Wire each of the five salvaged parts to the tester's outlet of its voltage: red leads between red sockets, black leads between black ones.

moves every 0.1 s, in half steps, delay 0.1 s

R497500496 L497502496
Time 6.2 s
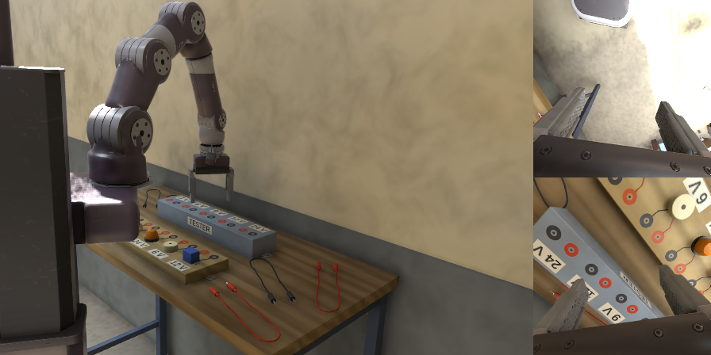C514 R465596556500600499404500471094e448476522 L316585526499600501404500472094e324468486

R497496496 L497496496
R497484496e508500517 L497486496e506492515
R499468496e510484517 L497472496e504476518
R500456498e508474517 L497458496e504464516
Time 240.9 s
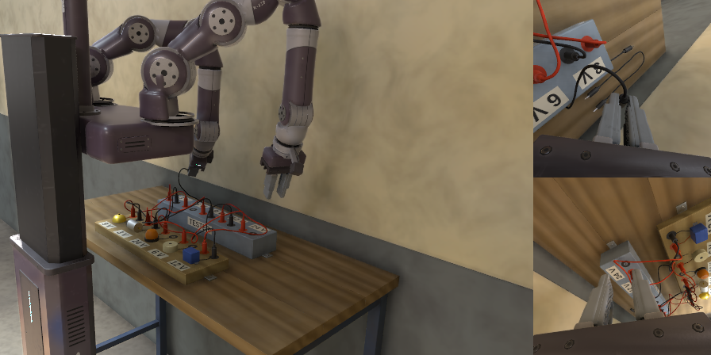C514 R508579521483593534410500455028e510457501 L443591619472572564500434575011e453481580

L506502466491530520500
L506500466491530520500
L506500466493530521500
L504502465491530523500
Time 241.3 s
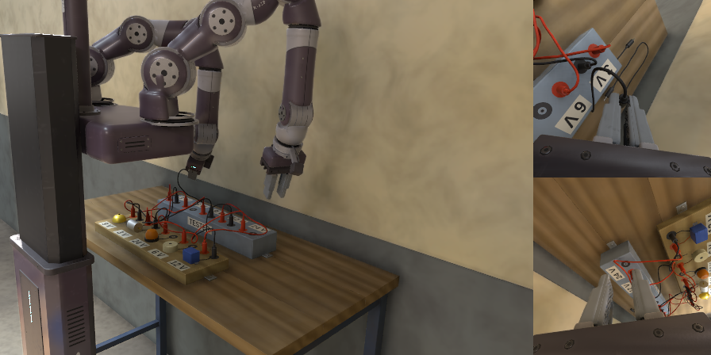C514 R508579521483593534410500455028e510457501 L445592612475572565524440576011e453481574

L504502465491530523500
L503502466493530521500
L504500467493530521500
L504500467493530521500
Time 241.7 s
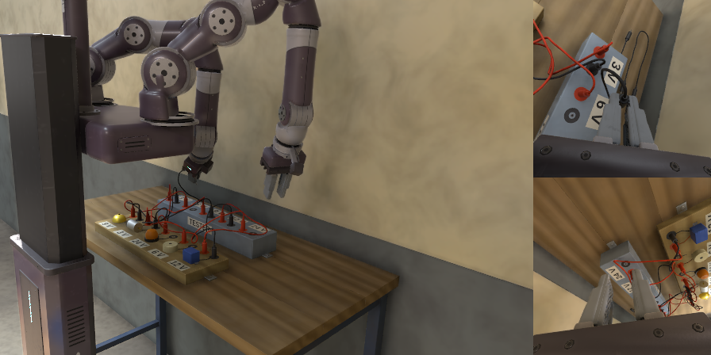C514 R508579521483593534410500455028e510457501 L446592605478572566551450570011e454482566

L503500466494530523500
L503500466494530523500
L503500466494530523500
L503502469494530523500
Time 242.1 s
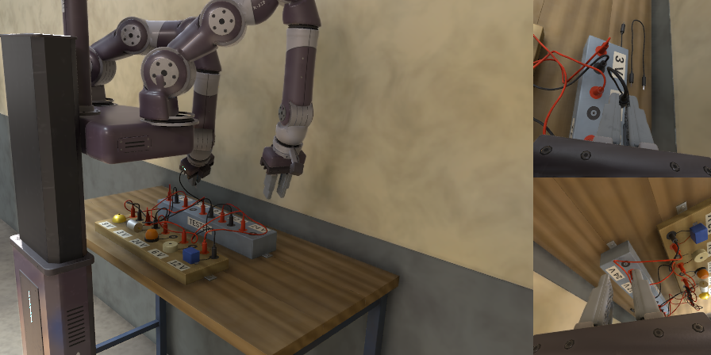C514 R508579521483593534410500455028e510457501 L448593596482571568575466556011e454483556

L501504470494530523500
L501506470496530521500
L500514475496530521500
L499522479497530523500
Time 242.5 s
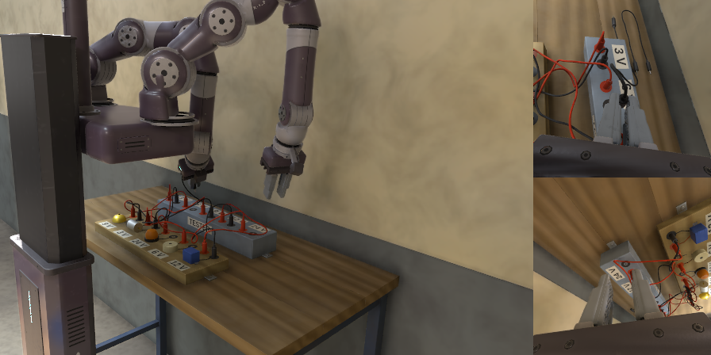C514 R508579521483593534410500455028e510457501 L449594590485571569589480540010e453484551

L499526482497530523500
L497528486496528521500
L497526492496520516500
L497520497499510507500
